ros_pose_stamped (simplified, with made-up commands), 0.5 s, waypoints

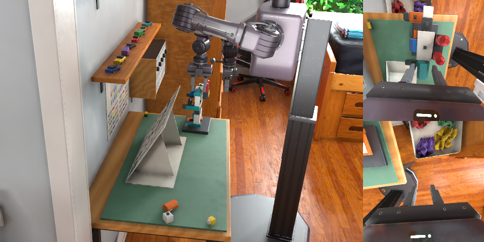R 304 -320 139, 0 0 -100, 18 -98 0, 36. L 377 -22 233, 0 0 -100, -99 -17 0, 44. Base. Camera -100 1712 954, 27 -85 -45, -94 -32 4
right_pose: {position: {x: 0.3041, y: -0.3202, z: 0.1391}, orientation: {x: -0.996, y: -0.088, z: 0.001, w: 0.001}}
right_gripper: {position: 0.0357}
left_pose: {position: {x: 0.3771, y: -0.0215, z: 0.2329}, orientation: {x: 0.765, y: -0.644, z: 0.000, w: 0.001}}
left_gripper: {position: 0.0444}
base: {forward: 0.0000, left: 0.0000, turn_left: 0.000}

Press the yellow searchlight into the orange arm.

right_pose: {position: {x: 0.3040, y: -0.3201, z: 0.1392}, orientation: {x: -0.996, y: -0.088, z: 0.001, w: 0.001}}
left_pose: {position: {x: 0.3518, y: 0.0466, z: 0.2550}, orientation: {x: 0.739, y: -0.674, z: 0.000, w: 0.000}}
left_gripper: {position: 0.0384}
base: {forward: 0.0001, left: -0.0001, turn_left: 0.000}
